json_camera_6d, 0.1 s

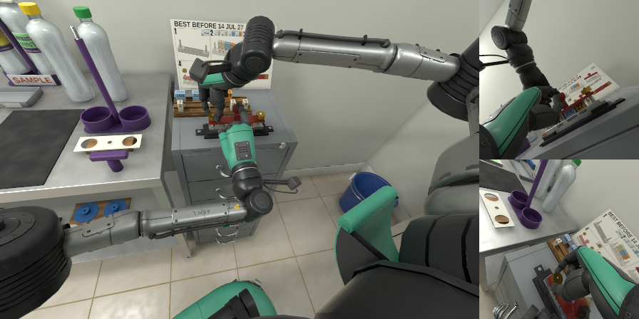R -72 -118 483, -11 63 77, -65 -63 42, 10, tips 12 29 125, 17 63 125, 6 45 70, -10 41 63, -21 41 56. L -12 -80 497, -26 -39 88, 4 91 41, 0, tips 32 -78 94, 29 -110 122, 6 -40 64, -10 -37 59, -22 -38 55. Base. Head -31 40. Camera 1223, 10 -64 -76
{"right": {"position": [-0.072, -0.118, 0.483], "rotation": [-0.748, 0.456, -0.483, -0.655, -0.627, 0.422], "gripper": 0.010, "thumb": [0.012, 0.029, 0.125], "index": [0.017, 0.063, 0.125], "middle": [0.006, 0.045, 0.070], "ring": [-0.010, 0.041, 0.063], "little": [-0.021, 0.041, 0.056]}, "left": {"position": [-0.012, -0.080, 0.497], "rotation": [0.964, -0.146, 0.223, 0.042, 0.910, 0.413], "gripper": 0.000, "thumb": [0.032, -0.078, 0.094], "index": [0.029, -0.110, 0.122], "middle": [0.006, -0.040, 0.064], "ring": [-0.010, -0.037, 0.059], "little": [-0.022, -0.038, 0.055]}, "base": [0.000, 0.000, 0.000], "head": [-0.541, 0.698]}

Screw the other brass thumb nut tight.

{"right": {"position": [-0.071, -0.118, 0.484], "rotation": [-0.748, 0.455, -0.483, -0.655, -0.626, 0.424], "gripper": 0.000, "thumb": [0.018, 0.036, 0.123], "index": [0.016, 0.057, 0.123], "middle": [0.006, 0.045, 0.070], "ring": [-0.010, 0.041, 0.063], "little": [-0.021, 0.041, 0.055]}, "left": {"position": [-0.013, -0.075, 0.503], "rotation": [0.963, -0.140, 0.233, 0.039, 0.920, 0.391], "gripper": 0.000, "thumb": [0.032, -0.078, 0.094], "index": [0.027, -0.086, 0.127], "middle": [0.006, -0.040, 0.064], "ring": [-0.010, -0.037, 0.059], "little": [-0.022, -0.037, 0.056]}, "base": [0.000, 0.000, 0.000], "head": [-0.540, 0.697]}
